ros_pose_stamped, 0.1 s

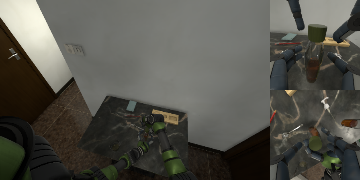R 541 45 165, -2 -5 -100, -52 -85 5, 67, tips 0 -43 146, 12 41 146, -12 40 147. L 535 44 96, 97 -1 -23, -1 -100 0, 67, tips 0 42 145, 12 -42 147, -12 -42 147. Base. Camera 111 22 1053, 66 19 -72, 27 -96 0
right_pose: {position: {x: 0.5411, y: 0.0452, z: 0.1652}, orientation: {x: 0.963, y: -0.269, z: -0.003, w: 0.025}}
right_gripper: {position: 0.0665}
right_thumb: {thumb_x: 0.0000, thumb_y: -0.0433, thumb_z: 0.1456}
right_index: {index_x: 0.0115, index_y: 0.0405, index_z: 0.1465}
right_middle: {middle_x: -0.0115, middle_y: 0.0401, middle_z: 0.1469}
left_pose: {position: {x: 0.5349, y: 0.0436, z: 0.0956}, orientation: {x: 0.785, y: -0.007, z: 0.620, w: 0.003}}
left_gripper: {position: 0.0668}
left_thumb: {thumb_x: 0.0000, thumb_y: 0.0422, thumb_z: 0.1445}
left_index: {index_x: 0.0115, index_y: -0.0418, index_z: 0.1467}
left_middle: {middle_x: -0.0115, middle_y: -0.0418, middle_z: 0.1467}
base: {forward: 0.0000, left: 0.0000, turn_left: 0.000}

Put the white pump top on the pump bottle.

right_pose: {position: {x: 0.5377, y: 0.0352, z: 0.1904}, orientation: {x: 0.971, y: -0.236, z: 0.023, w: 0.000}}
right_gripper: {position: 0.0768}
right_thumb: {thumb_x: 0.0000, thumb_y: -0.0479, thumb_z: 0.1456}
right_index: {index_x: 0.0115, index_y: 0.0462, index_z: 0.1463}
right_middle: {middle_x: -0.0115, middle_y: 0.0465, middle_z: 0.1467}
left_pose: {position: {x: 0.5297, y: 0.0444, z: 0.0977}, orientation: {x: 0.785, y: -0.005, z: 0.620, w: 0.001}}
left_gripper: {position: 0.0697}
left_thumb: {thumb_x: 0.0000, thumb_y: 0.0439, thumb_z: 0.1453}
left_index: {index_x: 0.0115, index_y: -0.0433, index_z: 0.1465}
left_middle: {middle_x: -0.0115, middle_y: -0.0433, middle_z: 0.1465}
base: {forward: 0.0000, left: 0.0001, turn_left: 0.000}
